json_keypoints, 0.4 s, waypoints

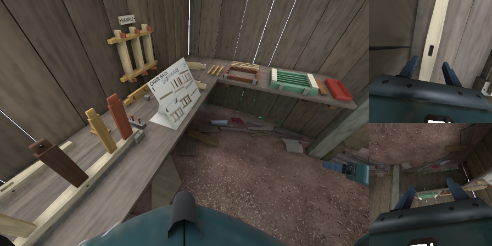R 329 -501 179, 65 -17 -74, 25 97 0, 80. L 309 701 108, 23 -11 -97, -43 -90 0, 62. Base. Head 0 43. Camera 112 0 576, 73 0 -68, 0 -100 0
{"right": {"points": [250.4, -481.2, 267.9, 316.3, -549.8, 179.3, 341.3, -452.8, 179.3]}, "left": {"points": [280.9, 714.0, 224.2, 291.3, 663.7, 108.2, 326.9, 737.5, 108.4]}, "base": [0.0, 0.0, 0.000], "head": [-0.001, 0.750]}

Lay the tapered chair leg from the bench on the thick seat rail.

{"right": {"points": [250.7, -481.3, 268.0, 316.6, -550.0, 179.4, 341.6, -453.0, 179.4]}, "left": {"points": [282.9, 716.6, 172.4, 293.2, 667.4, 56.0, 328.9, 741.1, 56.8]}, "base": [0.1, -0.2, 0.000]}
